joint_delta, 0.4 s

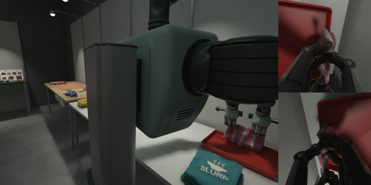R joints 91 2 -126 44 -47 13 -49, 774 -77 128, 34 8 -94, -91 -20 -35, 3, tips 0 -8 144, 23 1 144, 0 13 146, -23 -2 145. L joints 93 -3 -128 49 -54 7 -18, 744 59 127, 34 7 -94, 91 20 35, 1, tips 0 6 142, 23 8 142, 0 -13 147, -23 3 144. Torso joints 807. Base. Camera -210 -358 533, 48 85 -22, 87 -49 1

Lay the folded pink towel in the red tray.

R507568522641521405533497t500518490i500495497m500487495r500492496 L503529514603503421550499t500485491i500502498m500514495r500507496 B500500500
